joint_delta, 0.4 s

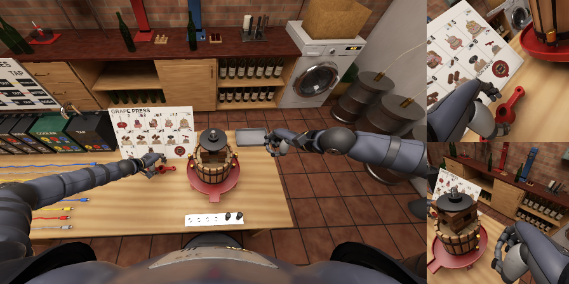R joints 77 75 -103 125 56 -30 57, 437 -198 323, -10 38 -92, 97 26 0, 0, tips 18 39 106, 20 51 107, 6 44 68, -10 41 61, -21 40 55. L joints 40 49 -88 73 33 -5 43, 508 281 51, 4 -12 -99, -92 38 -8, 53, tips 15 -13 125, 24 -80 126, 6 -80 125, -10 -40 66, -22 -39 60. Torso joints 871. Base. Head 0 55. Camera 122 0 832, 57 0 -82, 0 -100 0

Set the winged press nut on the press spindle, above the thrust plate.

R500500500500500500500501t500501500i500498499m500500500r500500500l500500500 L480463506437496528497490t500495500i500505500m500505501r500500500l500500500 B500500500
